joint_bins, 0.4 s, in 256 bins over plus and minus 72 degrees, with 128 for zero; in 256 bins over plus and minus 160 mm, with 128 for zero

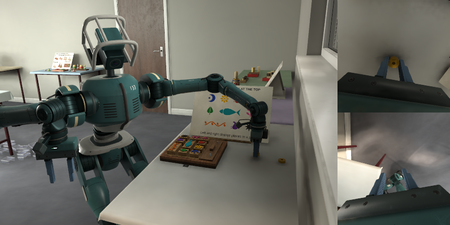R joints 111 69 -99 101 -81 99 -118, 430 -371 168, -1 0 -100, -50 -87 1, 46. L joints 100 58 -116 70 -78 75 40, 519 455 24, 0 -1 -100, -51 86 -1, 27. Torso joints 259. Base. Camera 1231 -543 580, -78 56 -29, 60 80 -4

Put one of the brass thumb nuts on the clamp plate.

128 128 128 128 128 128 128 106 144 132 128 146 128 141 166 40 128 128 128 128
